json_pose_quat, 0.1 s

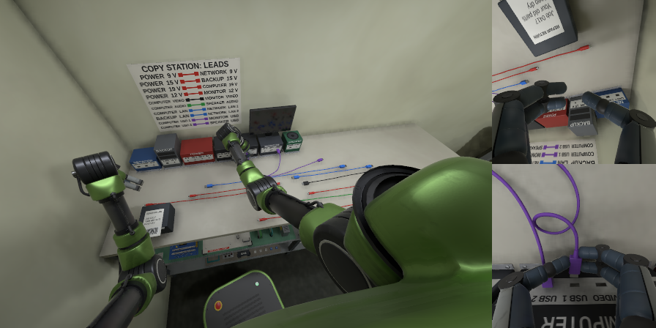R 688 -266 878, 2 0 -100, 17 98 0, 9, tips 0 -13 128, 12 14 130, -12 14 131. L 609 232 1047, 23 -19 -96, 63 78 0, 20, tips 0 19 129, 12 -18 130, -12 -18 130. Base. Head -24 50. Camera 106 -31 1601, 58 -26 -77, -41 -91 0
{"right": {"position": [0.688, -0.266, 0.878], "rotation": [0.010, 0.087, 0.996, -0.001], "gripper": 0.009, "thumb": [0.000, -0.013, 0.128], "index": [0.012, 0.014, 0.130], "middle": [-0.012, 0.014, 0.131]}, "left": {"position": [0.609, 0.232, 1.047], "rotation": [0.141, 0.330, 0.932, -0.051], "gripper": 0.020, "thumb": [0.000, 0.019, 0.129], "index": [0.012, -0.018, 0.130], "middle": [-0.012, -0.018, 0.130]}, "base": [0.000, 0.000, 0.000], "head": [-0.420, 0.874]}

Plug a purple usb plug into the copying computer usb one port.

{"right": {"position": [0.692, -0.266, 0.879], "rotation": [0.018, 0.068, 0.998, 0.003], "gripper": 0.000, "thumb": [0.000, -0.007, 0.126], "index": [0.012, 0.009, 0.128], "middle": [-0.012, 0.008, 0.128]}, "left": {"index": [0.012, -0.018, 0.131]}}
